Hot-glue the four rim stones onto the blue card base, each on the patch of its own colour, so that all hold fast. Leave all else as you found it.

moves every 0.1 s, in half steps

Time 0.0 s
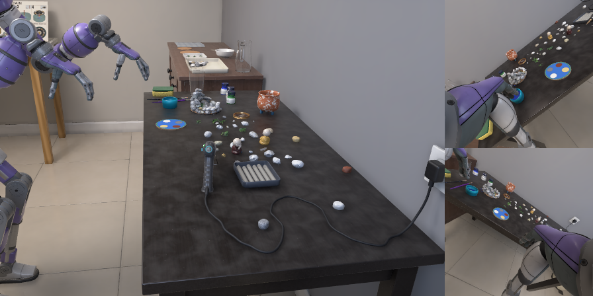C523 R387584550500600500599500510096t515488623i521606624m504606625r487607622e316587520 L415590638500600500401500490096t515512623i521394624m504394625r487393622e328577654

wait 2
Li501500500r500511501
Li502500500m501500500r500542494
Li502500500m502500500r502564467
Lm502500500r503551448
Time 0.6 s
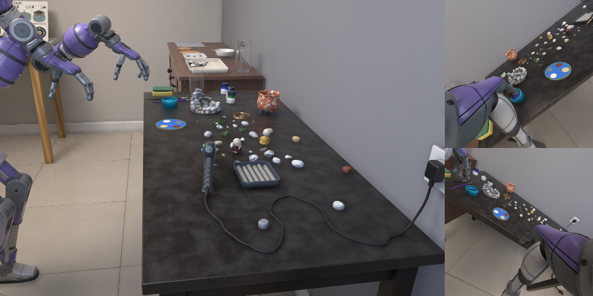C523 R387584550500600500599500510096t515488623i521606624m504606625r487607622e316587520 L415590638500600500401500490096t515512623i523395624m505394625r488437614e328577654

Lr502524455
Lr501503476
Lr500500492
Li501502501r500499496
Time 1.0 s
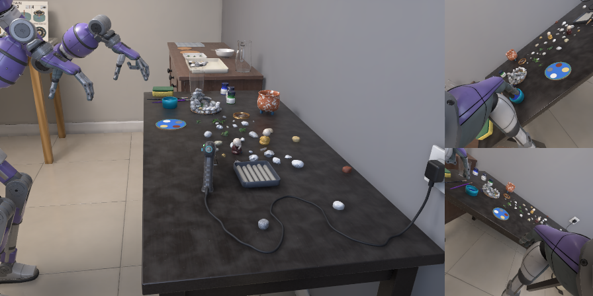C523 R387584550500600500599500510096t515488623i521606624m504606625r487607622e316587520 L415590638500600500401500490096t515512623i523394624m506394625r490460568e328577654

L490496511497496501500t500494501i501509501m500506500
L477490527494492504500t500489501i500514501m500512500
L458484547489484506500t500489501i500512500m500512500
L445478560484480506500t500488500i500510500m500512500
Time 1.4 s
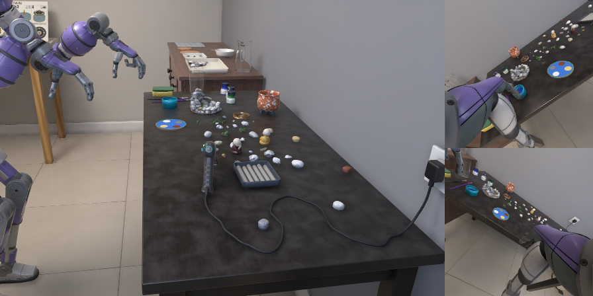C523 R387584550500600500599500510096t515488623i521606624m504606625r487607622e316587520 L411588643498600496401497484082t515502624i524408626m506404625r490459566e325577656

L437474568483476508500t500487500i500511500m500512500
L436472571483476508500t500487500i500512500m500512500
L434472575482474509500t500487500i500511500m500512500
L434474575482476509500t500496500i500501500m500502500
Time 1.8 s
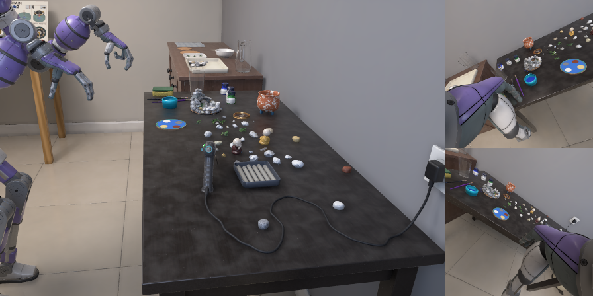C523 R387584550500600500599500510096t515488623i521606624m504606625r487607622e316587520 L397582657495598482406490468053t515487624i524421626m506419625r490459566e317577662

L431474576482476509500t501486498i499506499m500506498r500500498e453482553
L432474574481476509500t500499500i500502500m500504500r500501500e440466576
L431472576481474509500t500499500m500502500r500500501e430454584
L432472574482474509500t500490498i500507499m500507499r500500499e427450576
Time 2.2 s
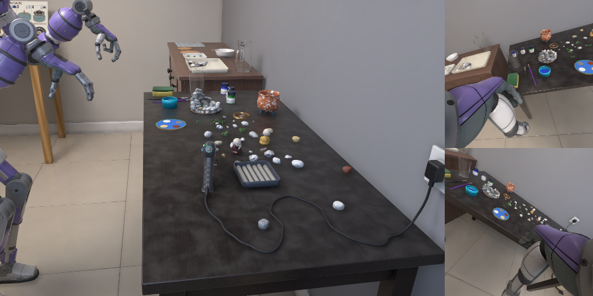C523 R387584550500600500599500510096t515488623i521606624m504606625r487607622e316587520 L383576672494594468414479453043t515482624i524425625m506424625r490460566e305571675

L436474571483476508500t500500501i501500500m500501500r500500501e425446566
L437476570483476508500t500502501i500499500e424442559
L447480557486480507500r500500501e436450543
L458482547489484506500e451458530
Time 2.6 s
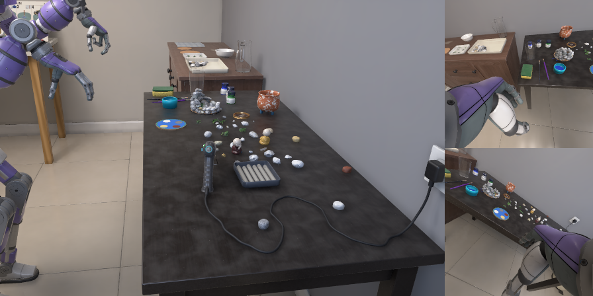C523 R387584550500600500599500510096t515488623i521606624m504606625r487607622e316587520 L370571686496590456424469443041t515481625i524426625m506425625r490460566e290561687

L473488529492490503500i500499500e470474517
L487496514
hold
hold
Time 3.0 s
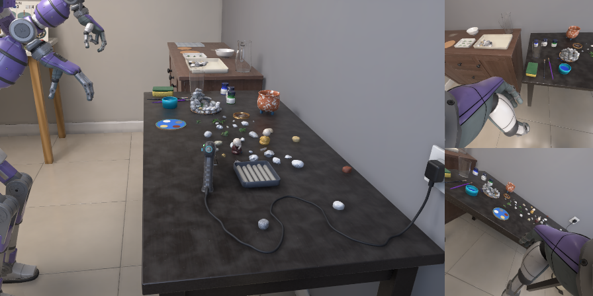C523 R387584550500600500599500510096t515488623i521606624m504606625r487607622e317587520 L366570689497588453427466441042t515482625i524425625m506425625r490460566e286557689

hold
B504498501
B514493503
B527486506
L508500497 B540480508
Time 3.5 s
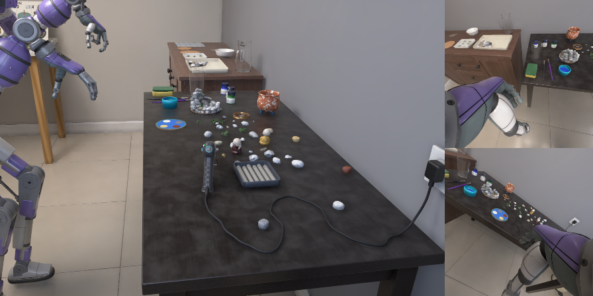C523 R390584550501600500599499511096t515488623i521606624m504606625r487607622e323587518 L368570689498588453427466440042t515482625i524425625m506425625r490460566e290557686

B549476509
B553474510
B553473511
B548476510
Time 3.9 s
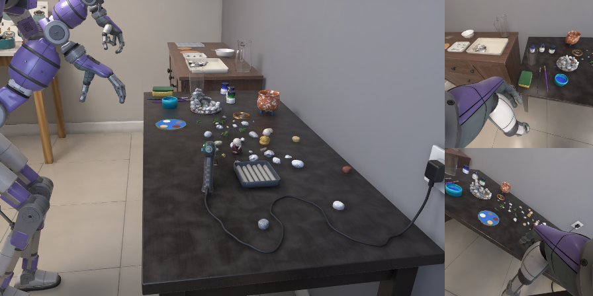C523 R416584544500600500599500514096t515488623i521606624m504606625r487607622e347587511 L390570682499588453429466438042t515482625i524425625m506425625r490460566e310557678

B540481508
B527487506
B513494503
L493498501500500500500
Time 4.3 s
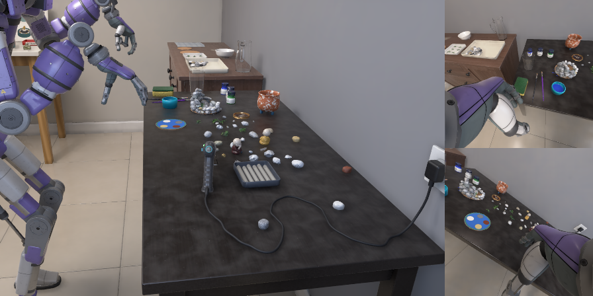C523 R430585542500600500599500516096t515488623i521606624m504606625r487607622e361587507 L402570679499588453431466437042t515482625i524425625m506425625r490460566e321557674

L493498501
hold
hold
hold
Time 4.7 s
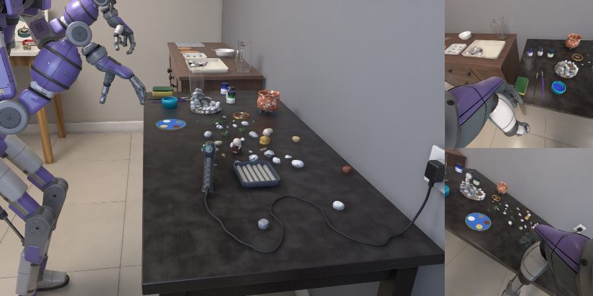C523 R429584542500600500599500516096t515488623i521606624m504606625r487607622e360587507 L401570680499588453430466437042t515482625i524425625m506425625r490460566e321557675

hold
hold
R503494475505506504500t500504501i500496501m500496500r500496500e509494471
R505490447508514506500m500495500r500495500e511490457
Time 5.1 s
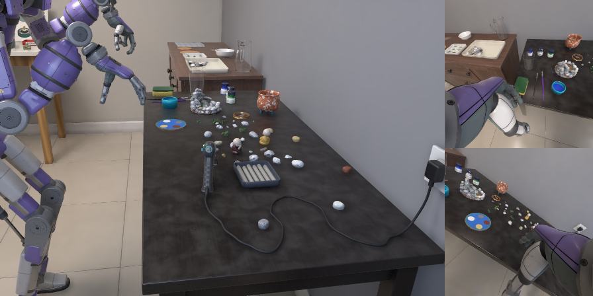C523 R429584542500600500599500516096t515488623i521606624m504606625r487607622e361587505 L401570680499588453430466437042t515482625i524425625m506425625r490460566e321557674

R507484419514522509500i500495501m500495500r500495500e509492462
R507482404516526512500t500506500i500494500m500495500r500495500e507494475
R510478399517528515500m500495500r500495500e513486462
R510478394517528515500t500505501i500499500m500499500e513474431
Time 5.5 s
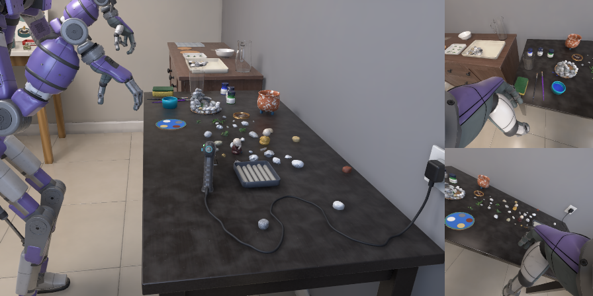C523 R430580522492599513600508497087t515496624i521596625m504599625r488599622e363585498 L401569680499588453430466437042t515482625i524425625m506425625r490460566e321557674

R510478390517528515500t500513501i500494501m500495500e506464406
R509478387517530515500t500501500i500499500m500499500e499458398
R509478392518530513500m500499500e490452403
R508480393518530513500t500494499i500503499e484446406
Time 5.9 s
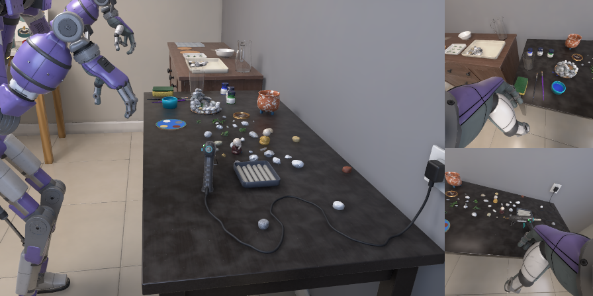C523 R432576500486595528596520479080t515501625i521595626m504596625r488597622e363577478 L401570679499588453430466437042t515482625i524425625m506425625r490460566e321557674

R508480398516528512500e481440414
R506480401516526514500i500501500e478436419
R506482417513522510500t500499500e481442436
R506488441510516507500e485458457
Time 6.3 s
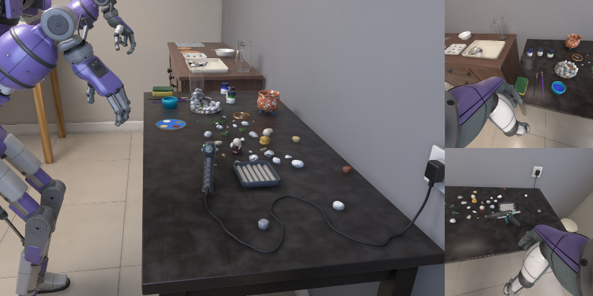C523 R434571480484589542588532465084t515498624i521597625m504596625r488597622e359564462 L401569679499588453430466437042t515482625i524425625m506425625r490460566e321557674

R504494469505510504500e490478478
hold
hold
hold
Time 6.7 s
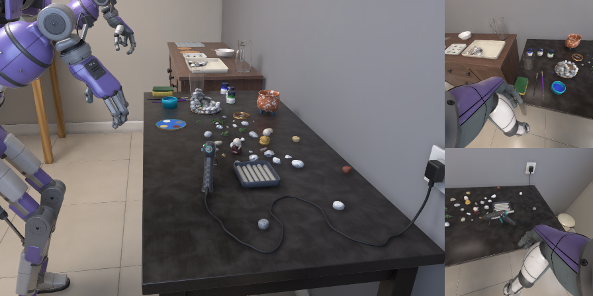C523 R434570476484588545586535462084t515497624i521596625m504596625r488597622e358561459 L401570679499588453430466437042t515482625i524425625m506425625r490460566e321557674

R511510501499506493500e486500498
R522520499499512484500e474504499
R530530501498516477500e473518511
R537534502497520474500e476534528
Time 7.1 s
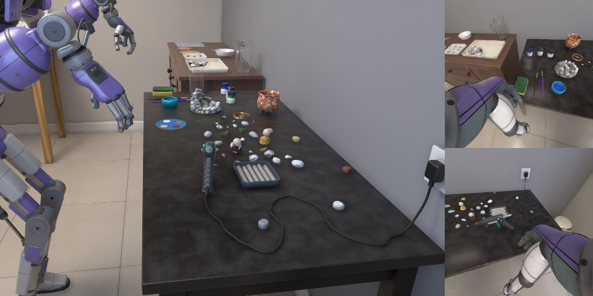C523 R438574476496589544586526455084t515497624i521596625m504597625r488597622e354563459 L401570679499588453430466437042t515482625i524425625m506425625r490460566e321557674

R540536503496522471500
R543538502497522470500
R541540502497522470500
R541540502497524470500
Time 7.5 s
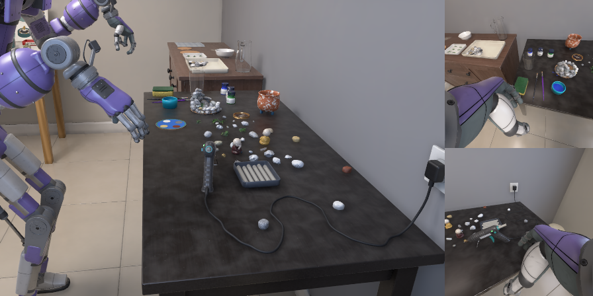C523 R448582477522589541581507442084t515497624i521596625m504597625r488597622e350571468 L401570679499588453430466437042t515482625i524425625m506425625r490460566e321557674

R542540504496524471500
R544540505497524470500
R543540502495522469500
R543542502495524469500
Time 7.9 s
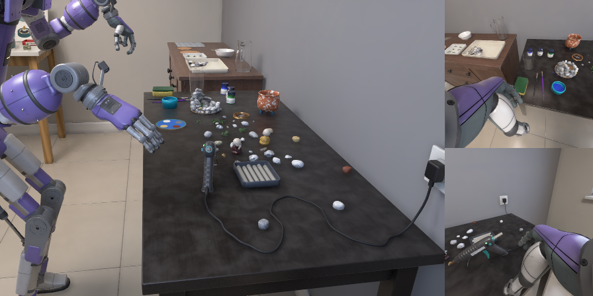C523 R458590477546582533570489429084t515497624i521596625m504597625r488597622e348580481 L401570679499588453430466437042t515482625i524425625m506425625r490460566e321557674

R544542505497524470500
R544542505497524470500
R544542505497524470500e516524580
R545542503497524470500e522516572
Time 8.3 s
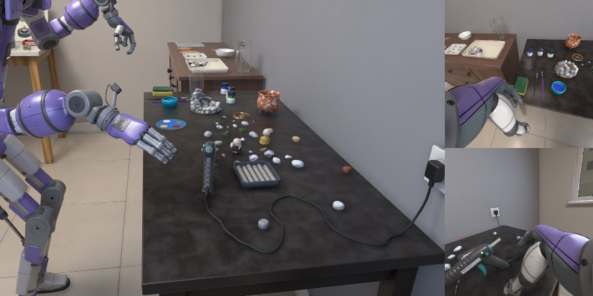C523 R468598477567571521553474419084t515497624i521596625m504597625r488597622e350587499 L401570679499588453430466437042t515482625i524425625m506425625r490460566e321557674

R543540502496522471500e530512578
R540536505497520474500e543508593
R533532504498518477500e547504593
R526526506498514481500e546498581
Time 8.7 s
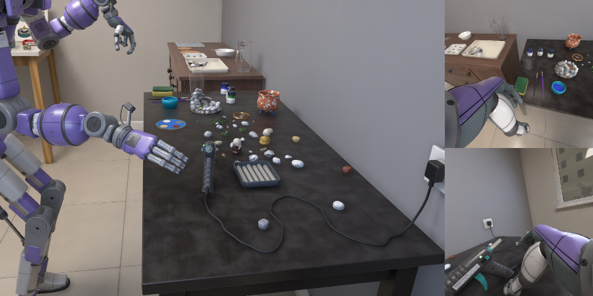C523 R477605478582557509535464414084t515497624i521596625m504597625r488597622e357589516 L401570679499588453430466437042t515482625i524425625m506425625r490460566e321557674

R516516503498508490500e530496549
hold
hold
hold
